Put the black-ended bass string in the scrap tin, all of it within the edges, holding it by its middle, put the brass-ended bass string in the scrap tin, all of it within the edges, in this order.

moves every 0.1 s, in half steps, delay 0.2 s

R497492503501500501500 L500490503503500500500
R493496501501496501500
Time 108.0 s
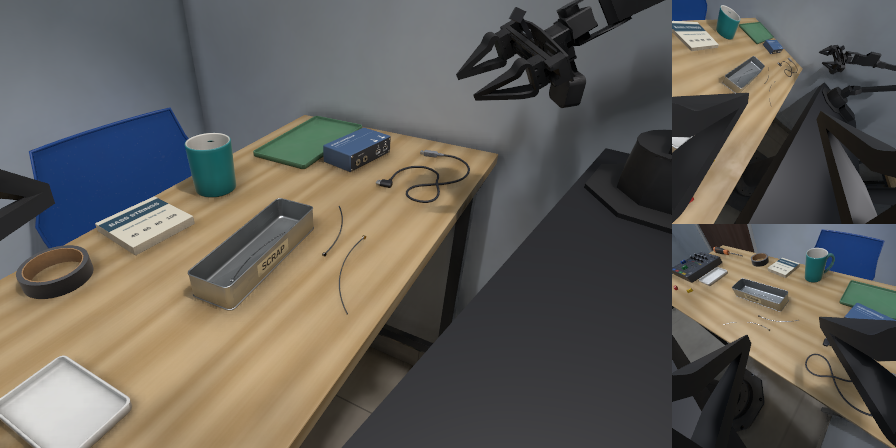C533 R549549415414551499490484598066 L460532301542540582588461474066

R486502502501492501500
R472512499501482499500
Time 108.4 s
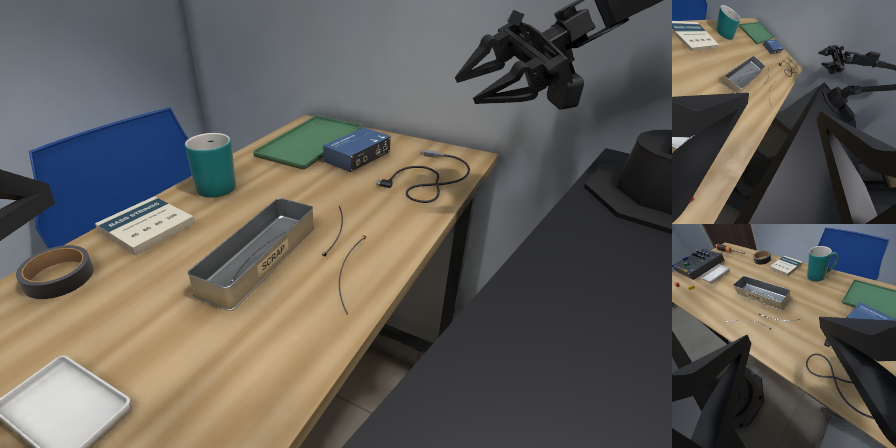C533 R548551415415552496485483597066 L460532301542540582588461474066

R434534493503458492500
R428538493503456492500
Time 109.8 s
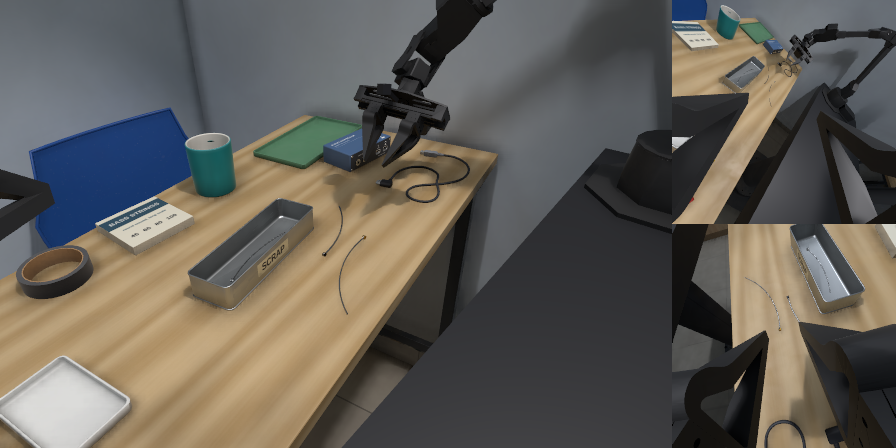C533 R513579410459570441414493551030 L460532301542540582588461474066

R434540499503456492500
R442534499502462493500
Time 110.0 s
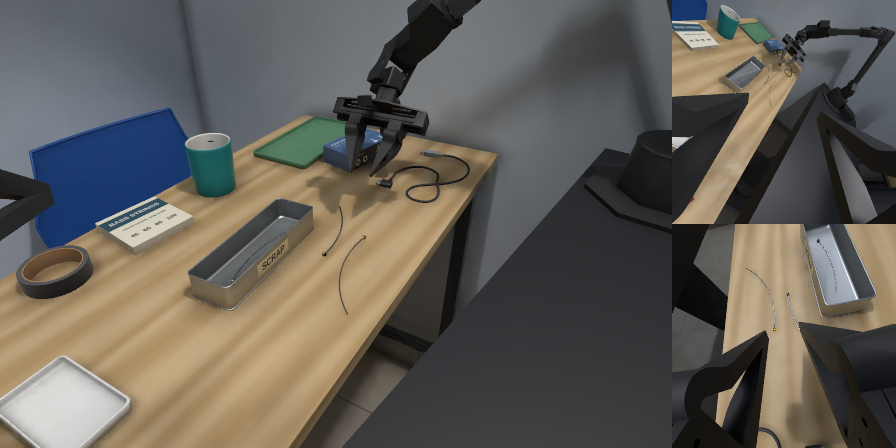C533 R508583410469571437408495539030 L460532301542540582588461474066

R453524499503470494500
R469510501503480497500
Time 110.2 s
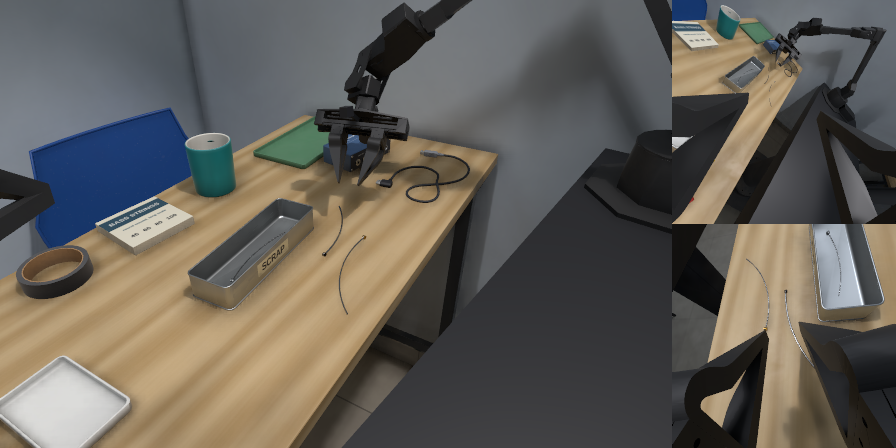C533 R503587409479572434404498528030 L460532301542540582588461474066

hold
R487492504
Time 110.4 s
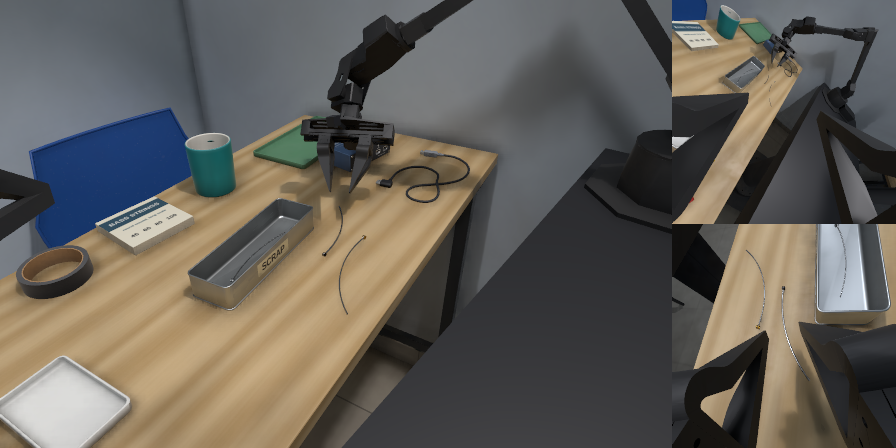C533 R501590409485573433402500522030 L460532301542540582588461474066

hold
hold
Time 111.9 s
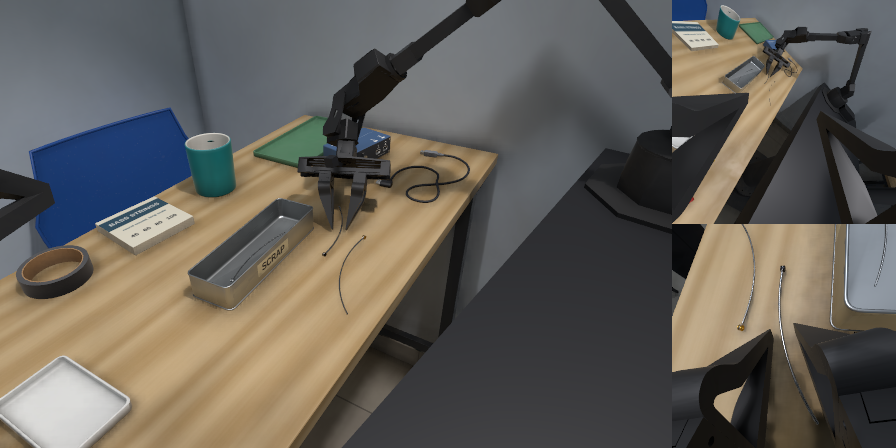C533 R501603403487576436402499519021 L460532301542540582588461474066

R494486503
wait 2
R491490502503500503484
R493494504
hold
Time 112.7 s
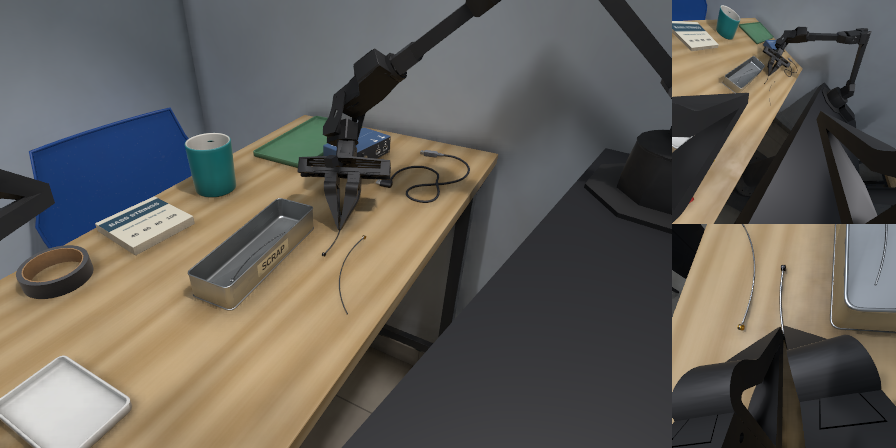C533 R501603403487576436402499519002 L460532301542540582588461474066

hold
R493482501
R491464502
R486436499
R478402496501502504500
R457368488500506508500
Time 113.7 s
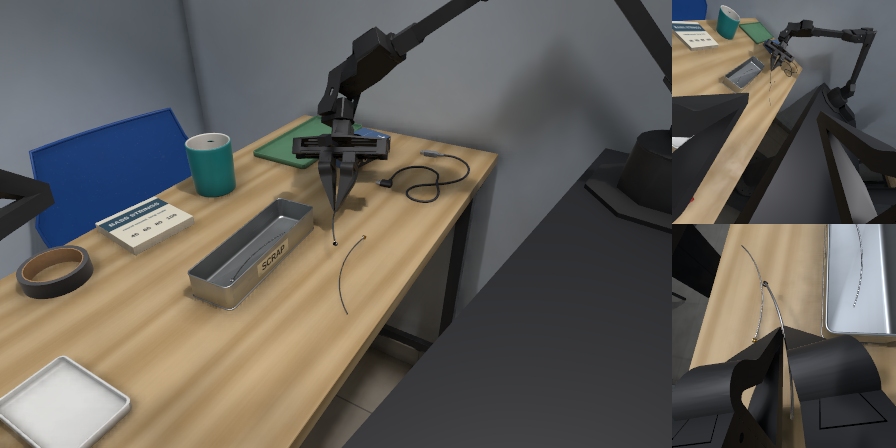C533 R497589401486576436403503525002 L460532301542540582588461474066

R382420437495524513500
R388458437494524511500
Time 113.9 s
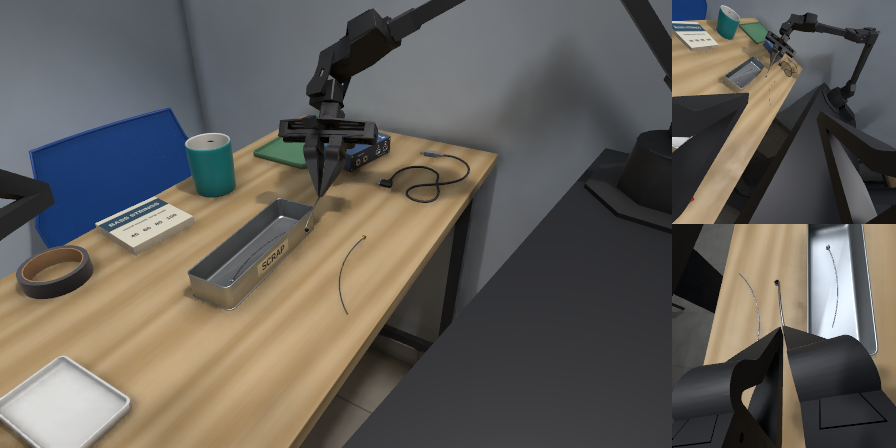C533 R490581398481575436405502531002 L460532301542540582588461474066

R401494442494524508500
R428512457495518507500
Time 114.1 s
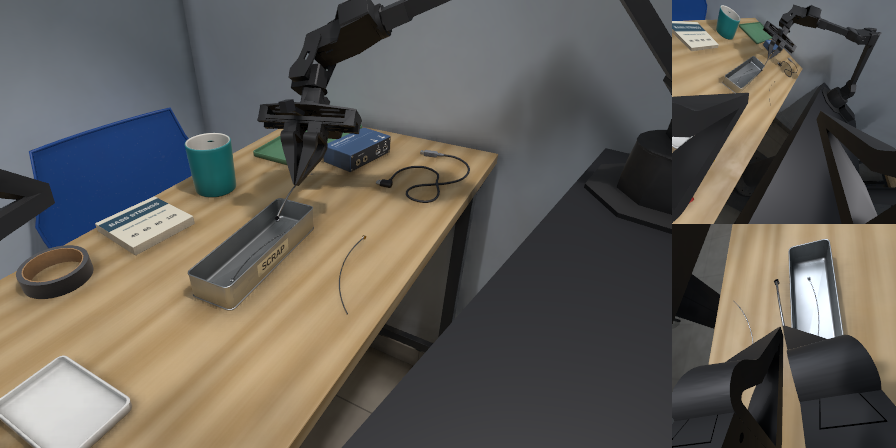C533 R481576393475573437407501537002 L460532301542540582588461474066

R454518474
R474510489
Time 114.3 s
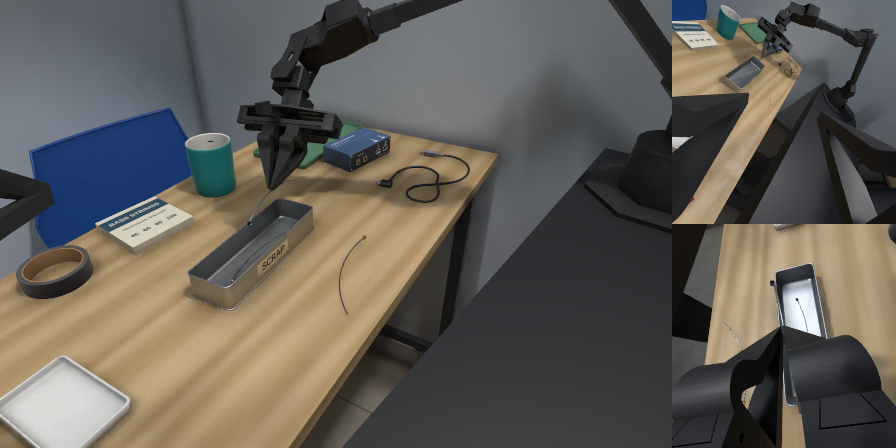C533 R474577388471572437410501543002 L460532301542540582588461474066

hold
hold
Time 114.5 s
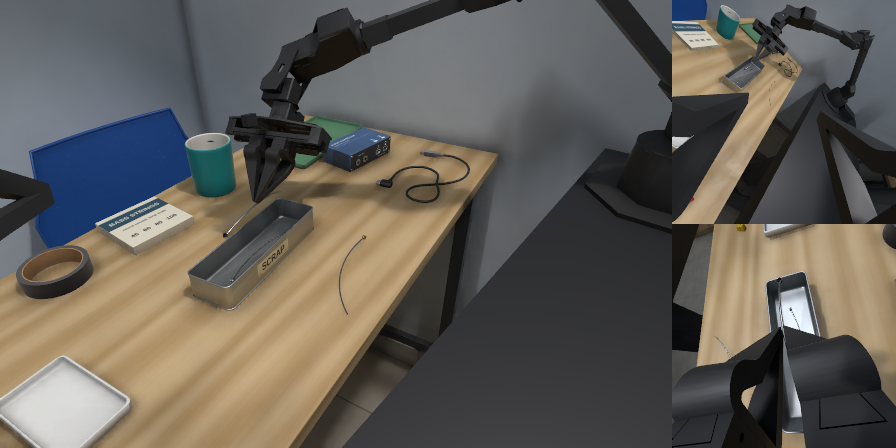C533 R472580386469572438411501545002 L460532301542540582588461474066

hold
R487494498503504506500
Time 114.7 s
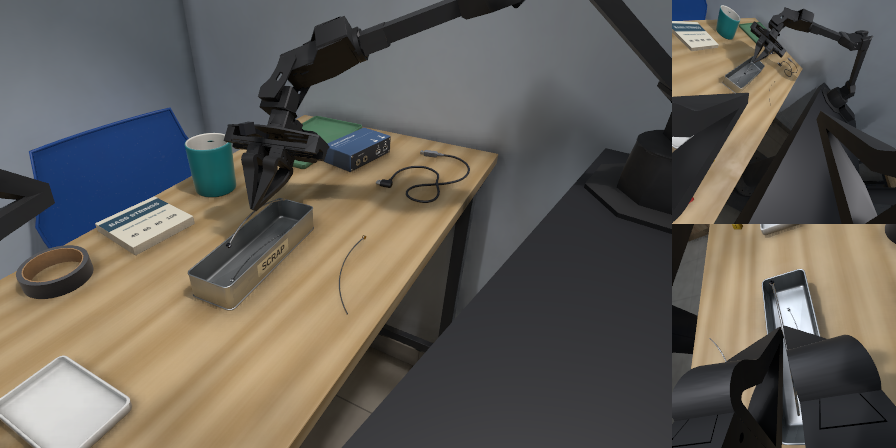C533 R471582386469572438411501546002 L460532301542540582588461474066

R486512497507506505500
R488536492508506503500
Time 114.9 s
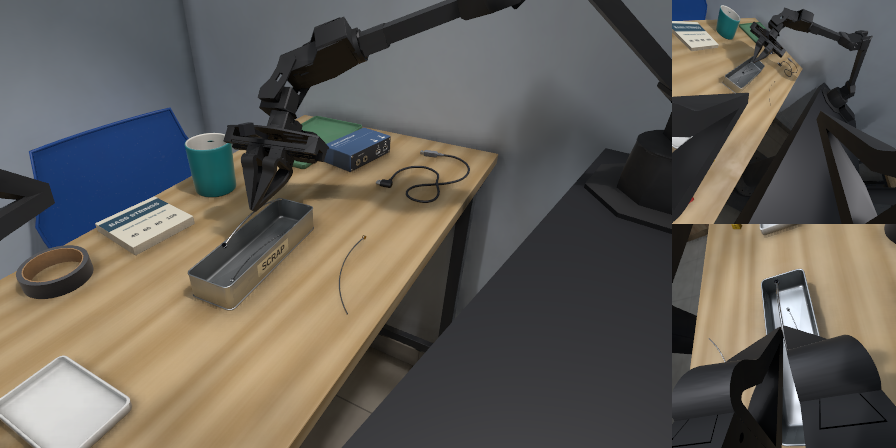C533 R471582386469572438411501546002 L460532301542540582588461474066

R492556488508504500500
R493560490
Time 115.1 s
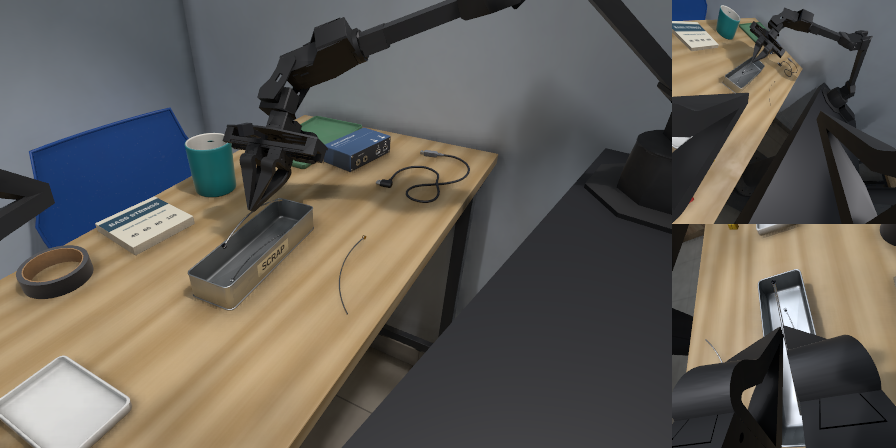C533 R470583386466573440412499548002 L460532301542540582588461474066

R496554496504502502500
R496542501
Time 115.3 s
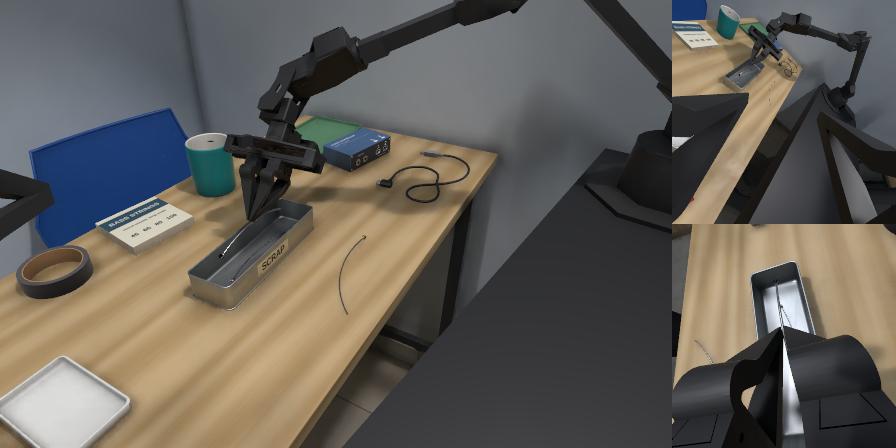C533 R470589385466574442413499549002 L460532301542540582588461474066

R494528503500502503507
R494514500
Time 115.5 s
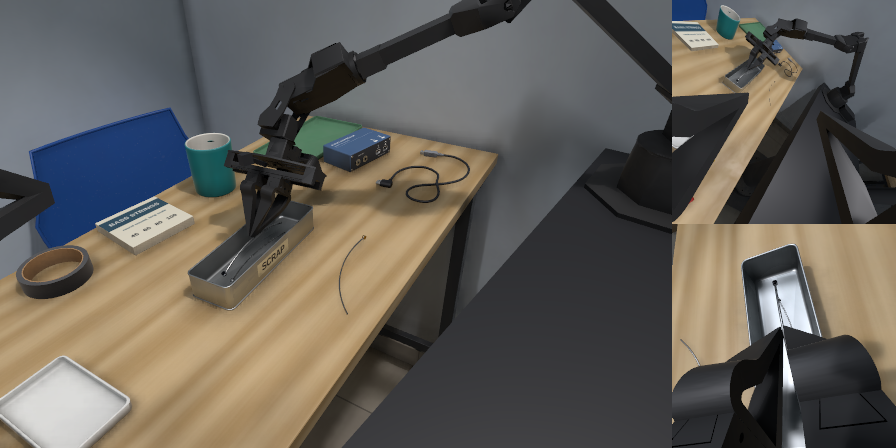C533 R470594385467575443413498549002 L460532301542540582588461474066

hold
hold
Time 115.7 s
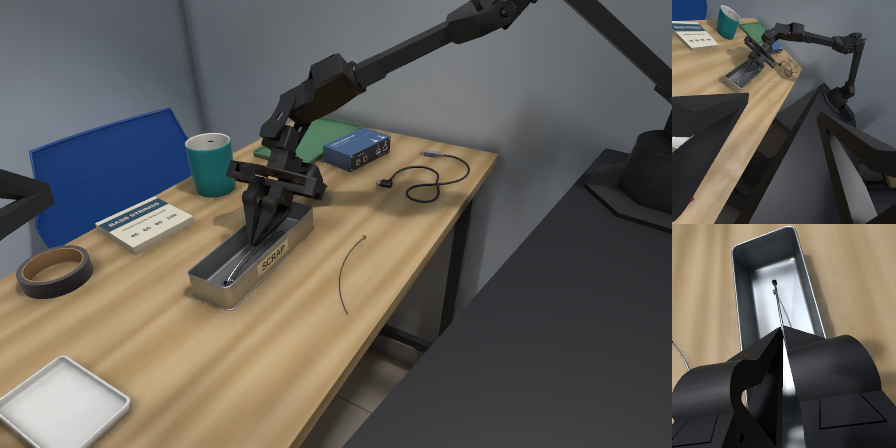C533 R470597385467575443413498549008 L460532301542540582588461474066

hold
hold
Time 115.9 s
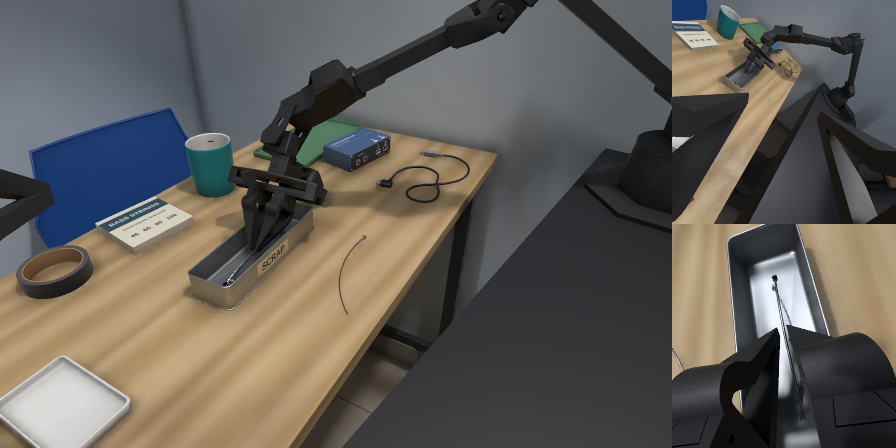C533 R470598385467575443413499549008 L460532301542540582588461474066

R493470501
R497452500
R510418502500500503500
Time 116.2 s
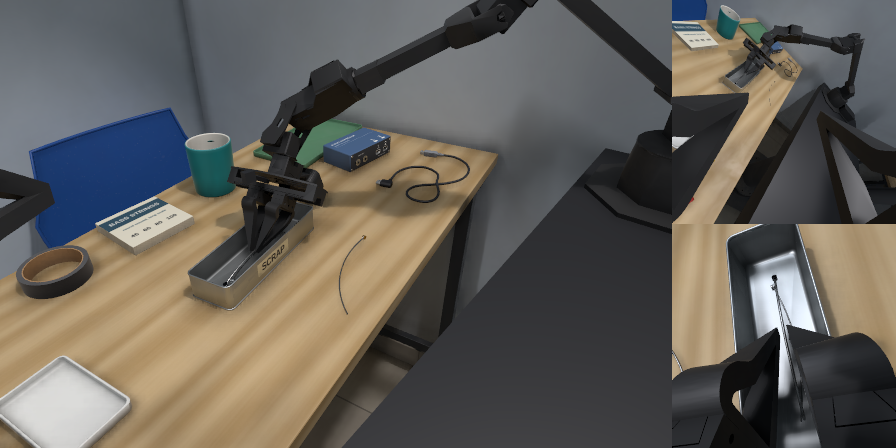C533 R470598385467575443413499549008 L460532301542540582588461474066

R524382505500496506500
R548360508498486510500
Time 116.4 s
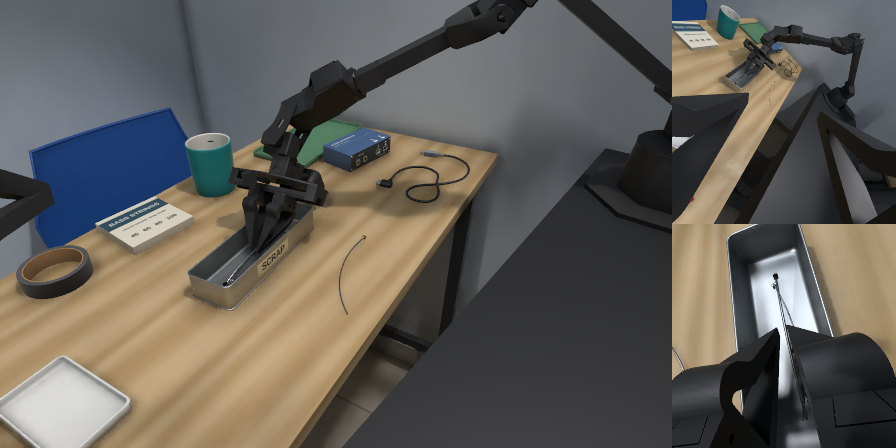C533 R472598384468576443413501549008 L460532301542540582588461474066

R576370512497478511528
R605406517494470508500
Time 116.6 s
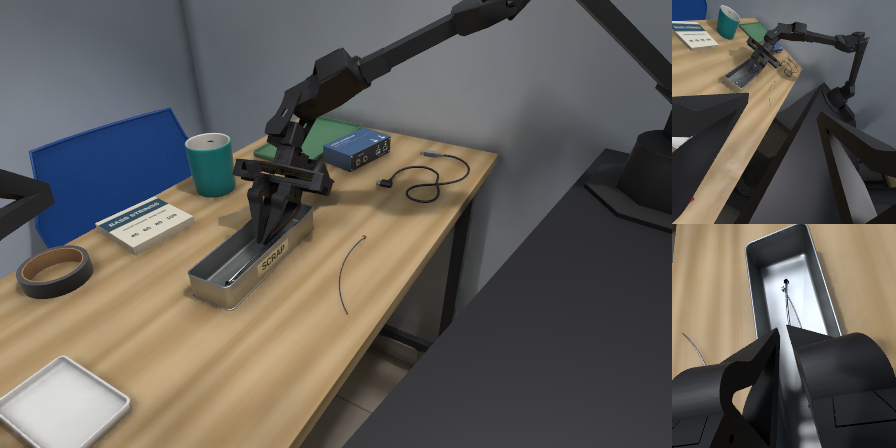C533 R475590384470575441412501547008 L460532301542540582588461474066

R621440522491468508500
R619480521490466507500
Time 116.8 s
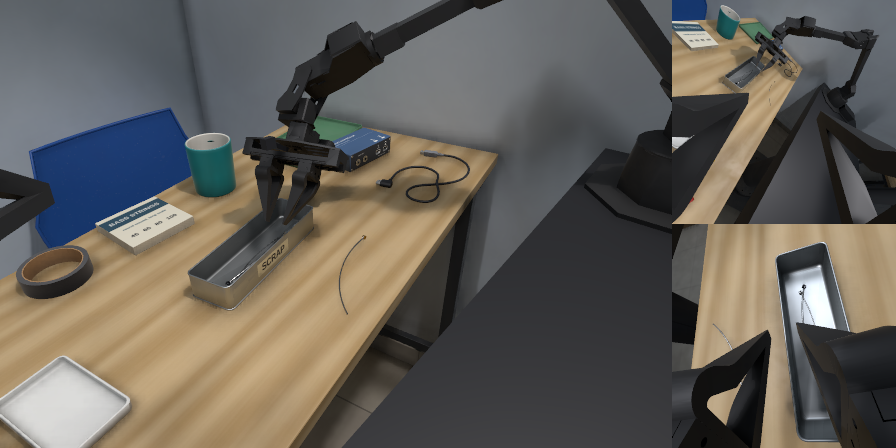C533 R481585385473574439409500541036 L460532301542540582588461474066

R606508514490468507500
R573518509493476507500
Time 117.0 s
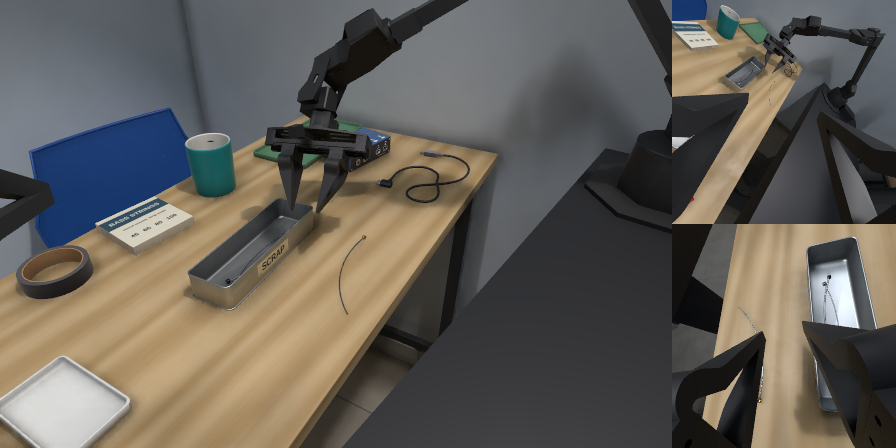C533 R494584387480572434404501529036 L460532301542540582588461474066

R541516503494484505500
R515504502
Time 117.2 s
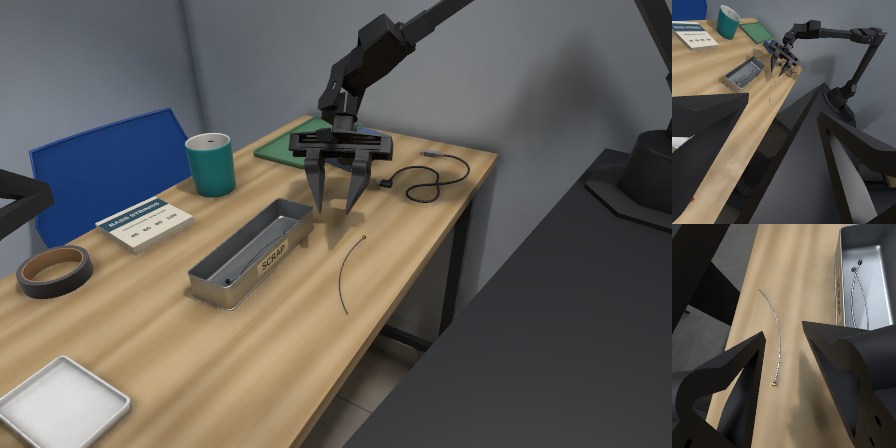C533 R502587388486570430402501521036 L460532301542540582588461474066

R504498502499496501500
hold
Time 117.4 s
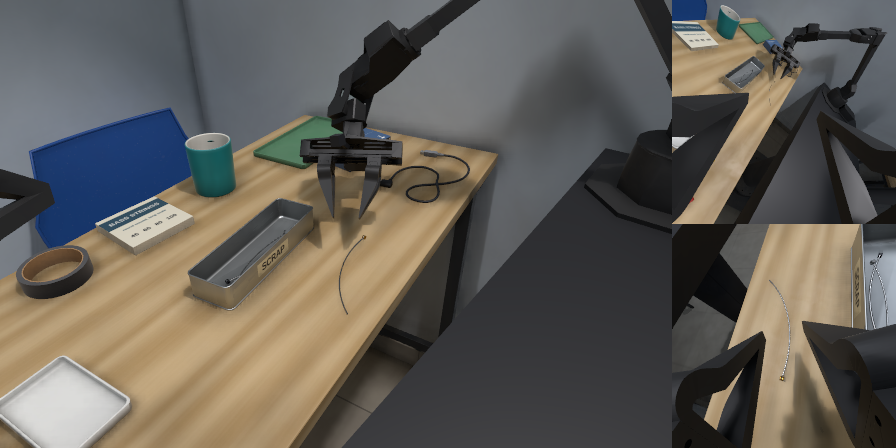C533 R504588389487570429402500517036 L460532301542540582588461474066

R499494501
R496494498500500503500
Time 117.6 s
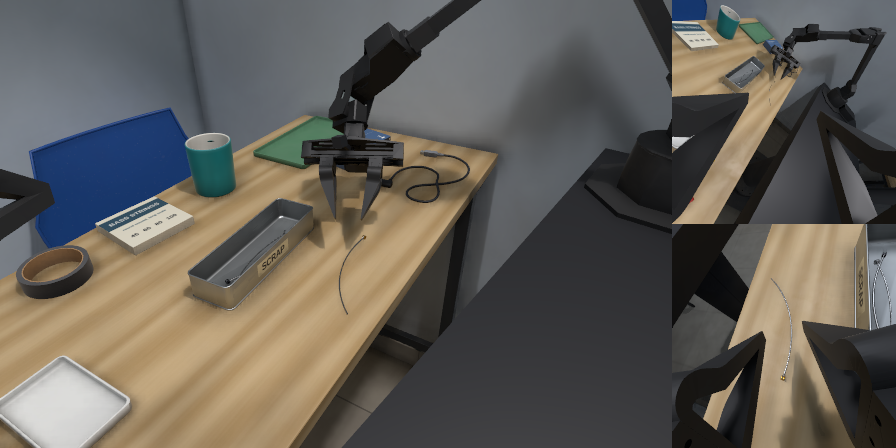C533 R504589389488570429401500517036 L460532301542540582588461474066

R492502491503502503500
R488514478507502502485
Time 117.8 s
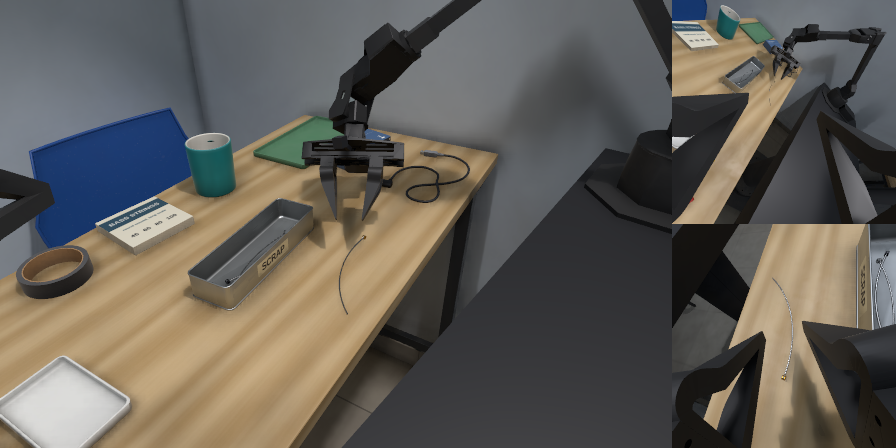C533 R505589389488570429401500517036 L460532301542540582588461474066

R483532458511504500500
R480548443514504501500
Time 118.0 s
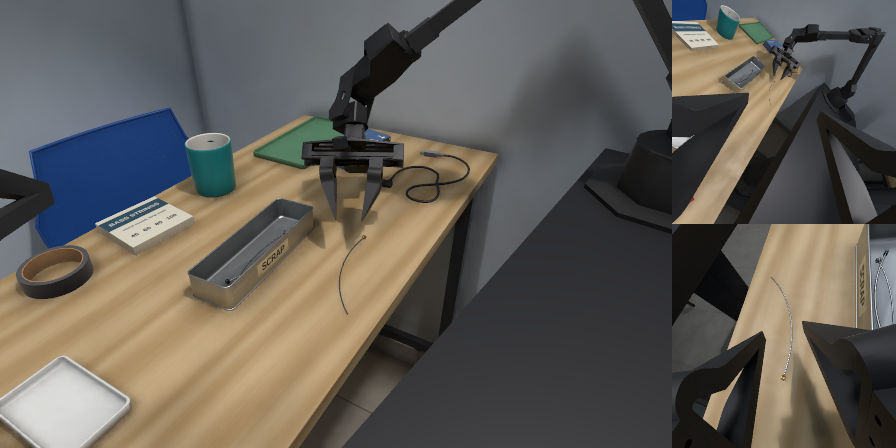C533 R504590388487571430402500517021 L460532301542540582588461474066

R483554445513504499500
R486554458508502500500
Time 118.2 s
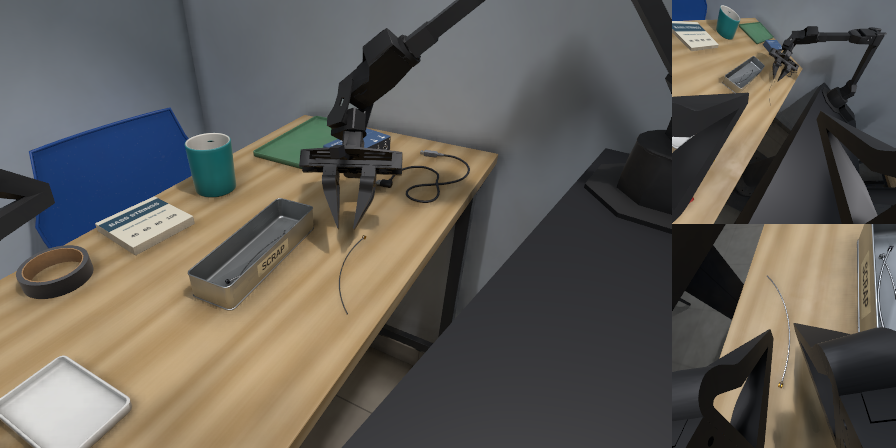C533 R503594384487573433402499519021 L460532301542540582588461474066

R490544480
R490532493
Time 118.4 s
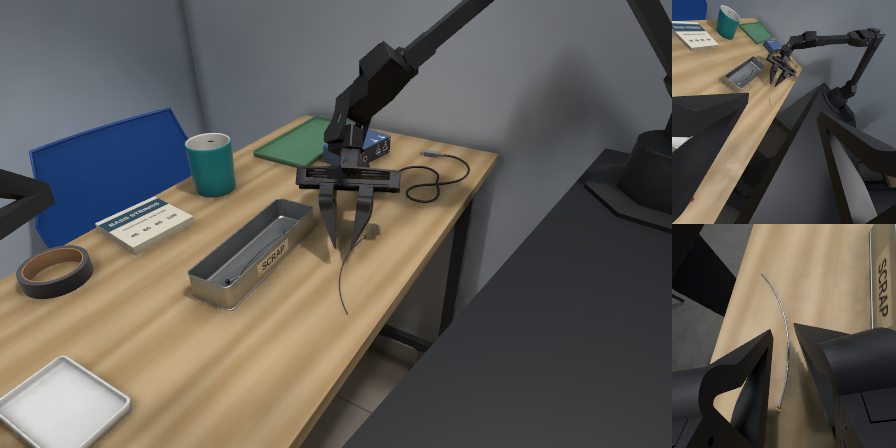C533 R502599380487575436402499519021 L460532301542540582588461474066

hold
R489502500501502504500
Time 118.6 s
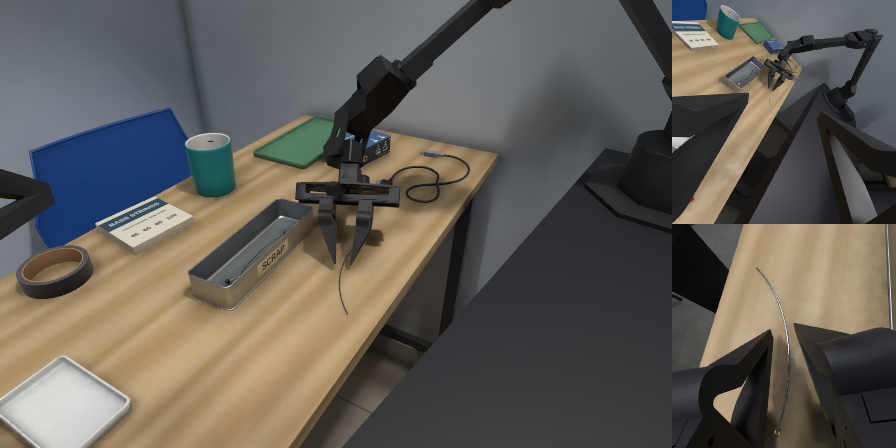C533 R502603379488576436402500519021 L460532301542540582588461474066

hold
hold
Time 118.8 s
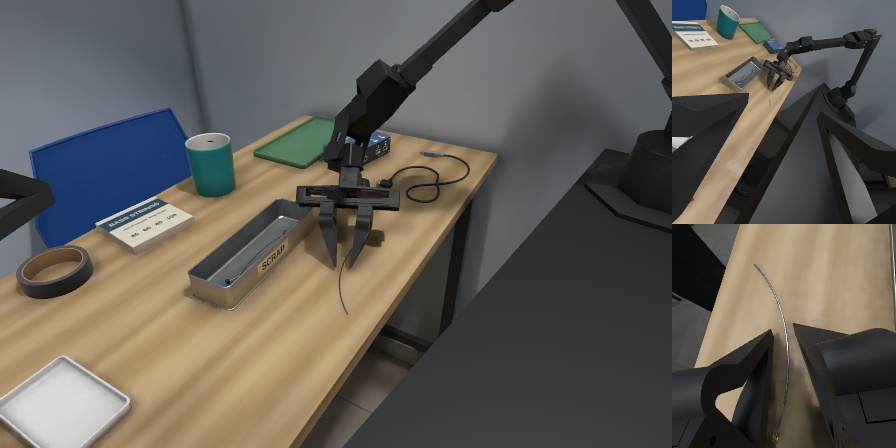C533 R502603379487576436402499519019 L460532301542540582588461474066

R491496502
R493490504501500501500
R494488505
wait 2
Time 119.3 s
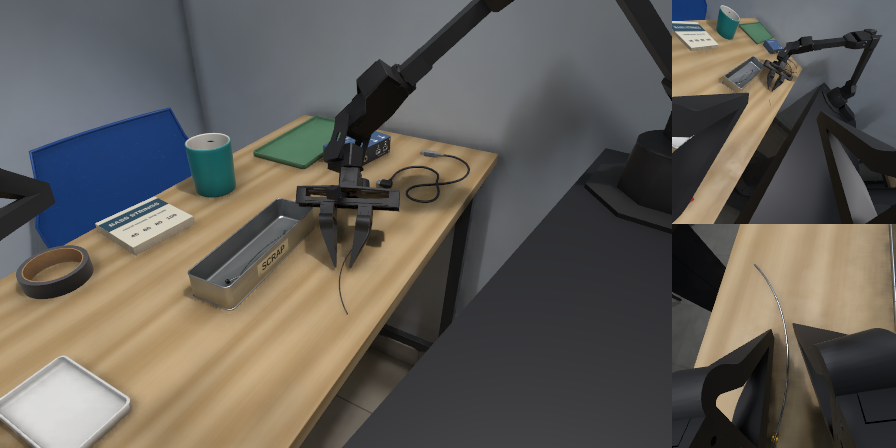C533 R502603379488576436402500519021 L460532301542540582588461474066

R491488505501500504488
hold
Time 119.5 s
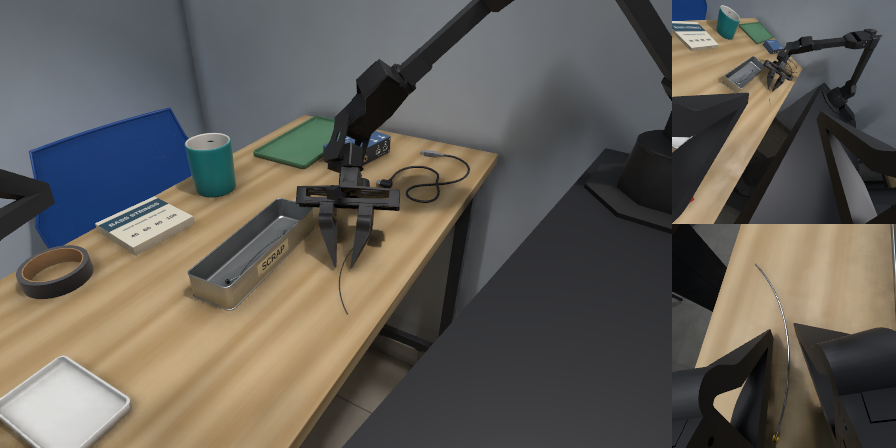C533 R502603379488576436402500519021 L460532301542540582588461474066

hold
hold
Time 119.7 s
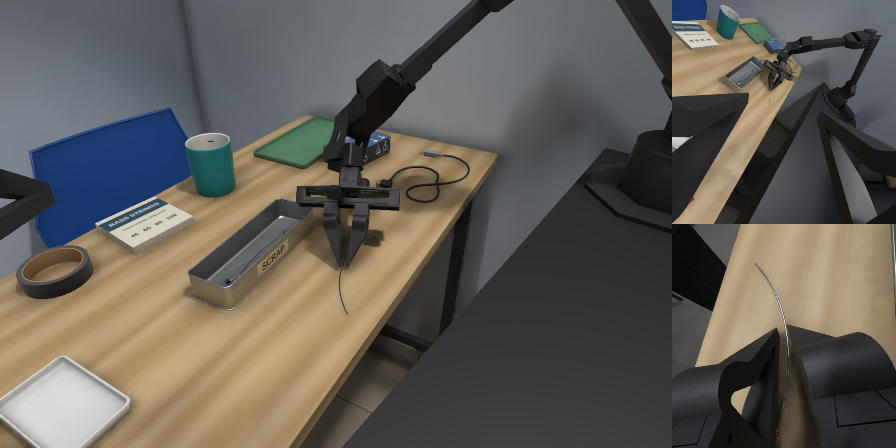C533 R502603379488576436402500518008 L460532301542540582588461474066

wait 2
R490492504500502503497
R490496504
R490498504
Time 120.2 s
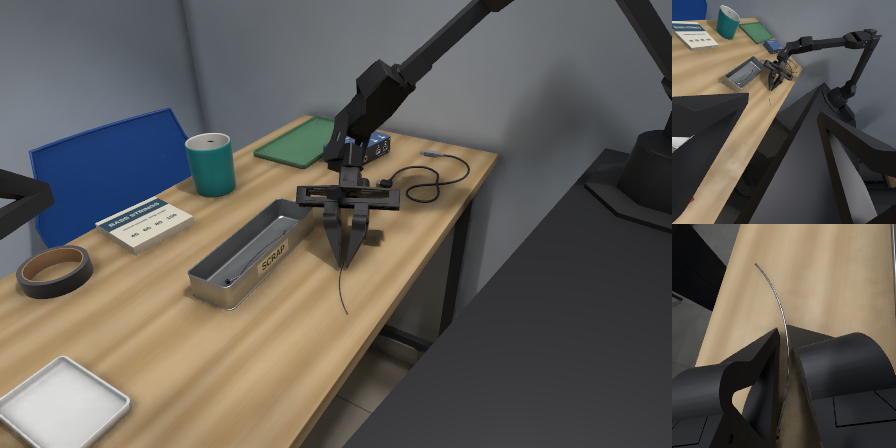C533 R502603379488576436402500518006 L460532301542540582588461474066

hold
hold
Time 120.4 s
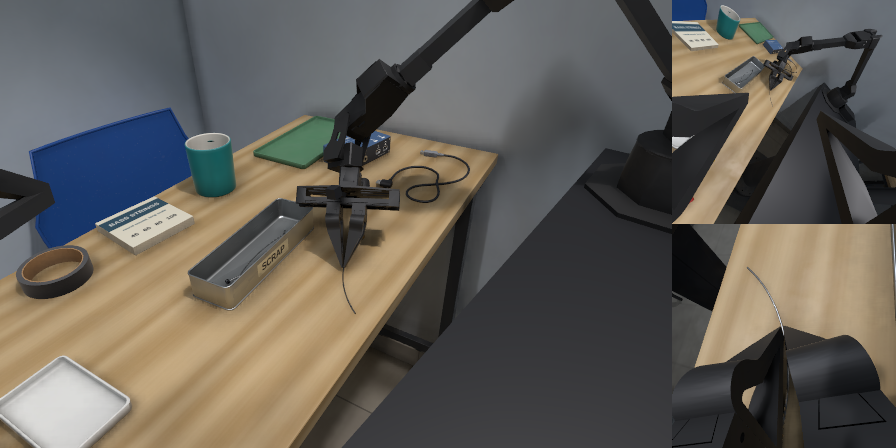C533 R502603379488576436402500519001 L460532301542540582588461474066

R490484504
R489468502
R484442504
R476410506
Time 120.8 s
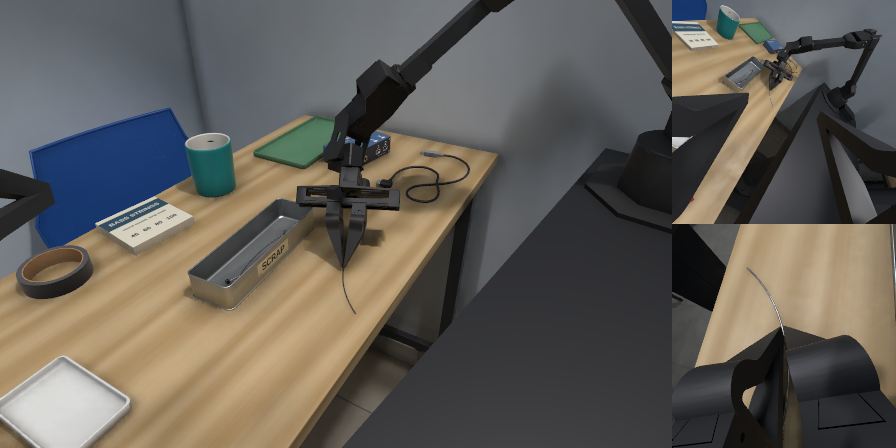C533 R502603379488575435402500519002 L460532301542540582588461474066

R459374508501504510500
R441352513500510511500
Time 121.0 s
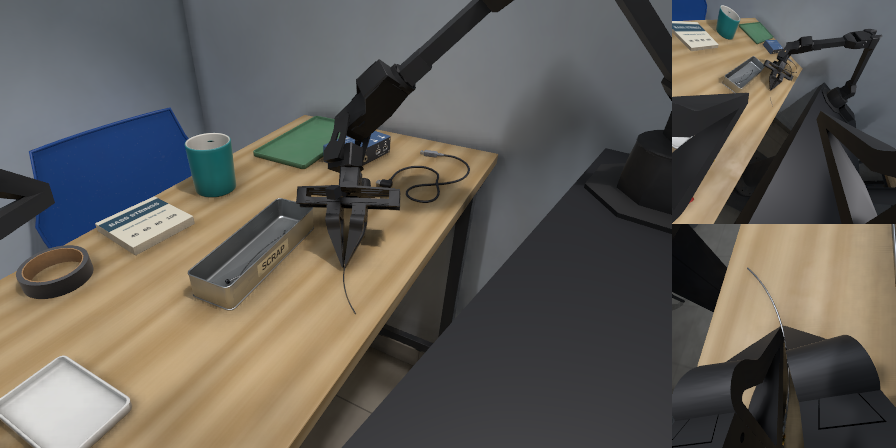C533 R503602379489576435402503520002 L460532301542540582588461474066

R424352518498518513500
R407366526497522511500
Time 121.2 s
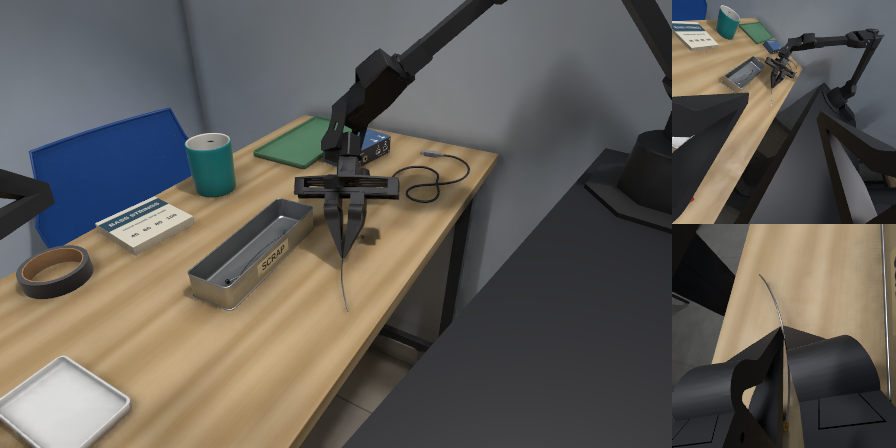C533 R501594379489576436402503521002 L460532301542540582588461474066

R390392531495524513500
R377420531495526513500
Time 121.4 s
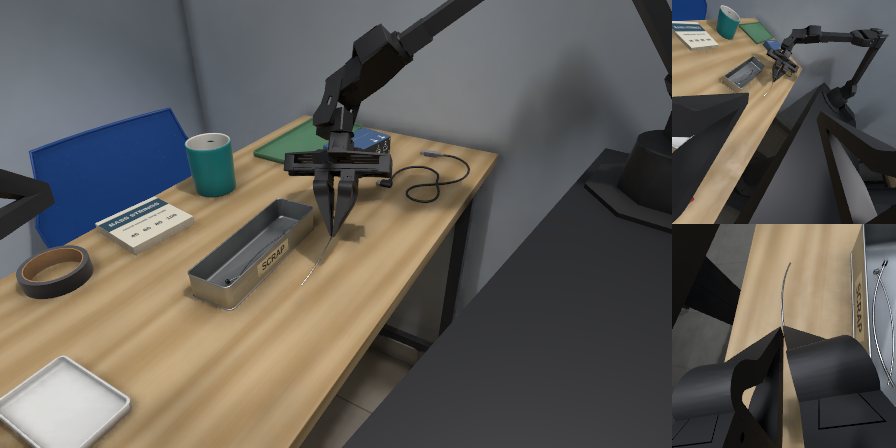C533 R497587380486575435403503525002 L460532301542540582588461474066

R387466528495526510500
R401498523495526507500
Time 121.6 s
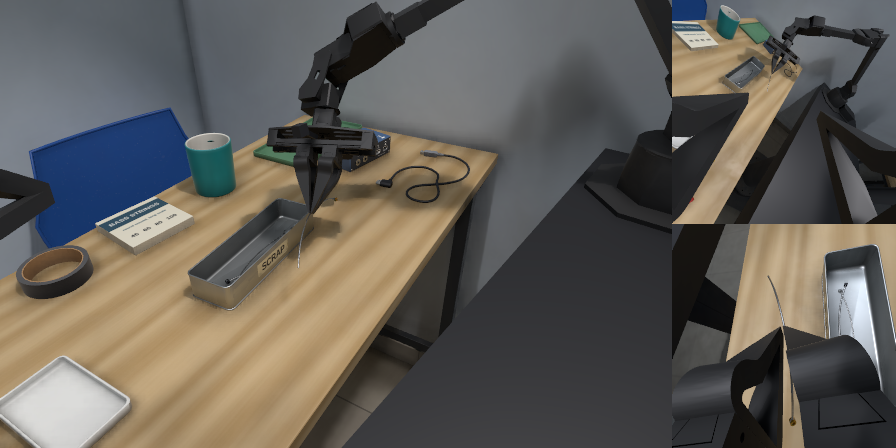C533 R487577383478574436406501533002 L460532301542540582588461474066

R427514515495518507500
R450518511
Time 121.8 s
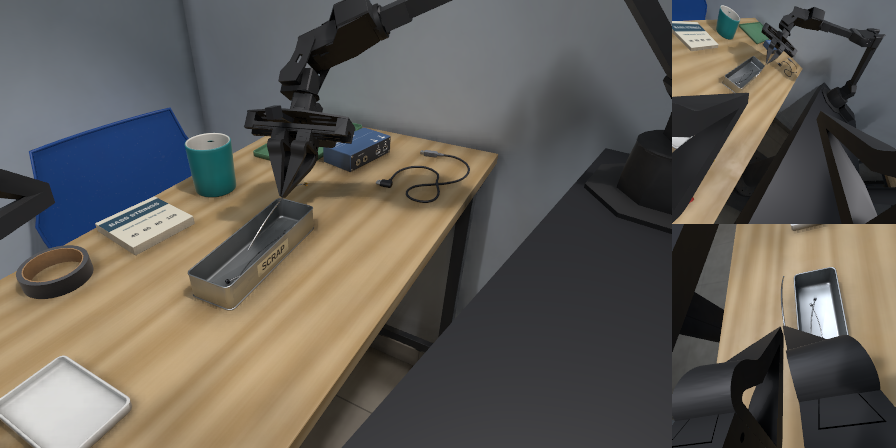C533 R478576385473573437408501540002 L460532301542540582588461474066

R470508506
hold
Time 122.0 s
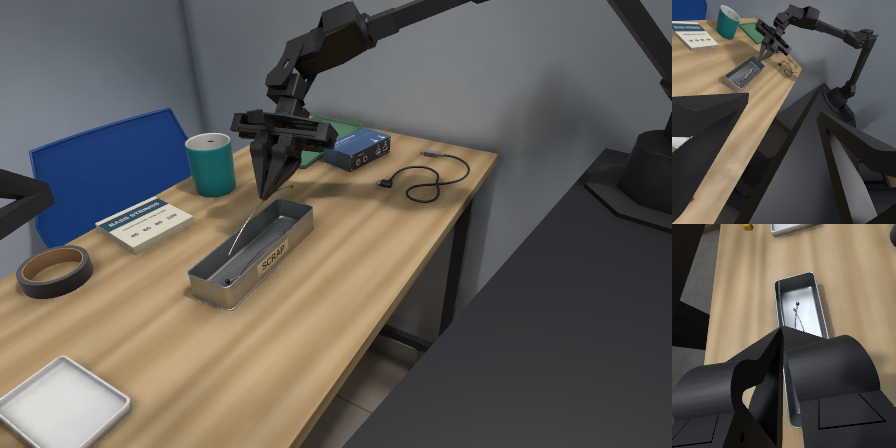C533 R473579386470572438411501545002 L460532301542540582588461474066

hold
hold
